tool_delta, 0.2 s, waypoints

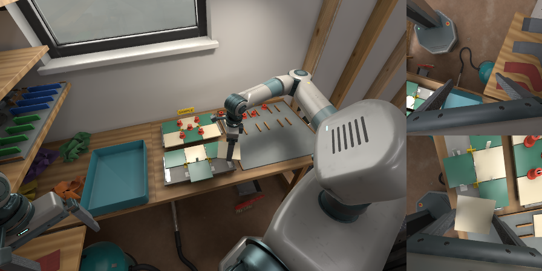R 82 693 595, -7 100 -1, 11 2 99, 107. L -372 502 138, 0 100 0, -76 0 -65, 128. Base. Camera 817, -4 70 71, 100 6 0

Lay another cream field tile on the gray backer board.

R568464504501503489490 L500500500500500500500 B500500500
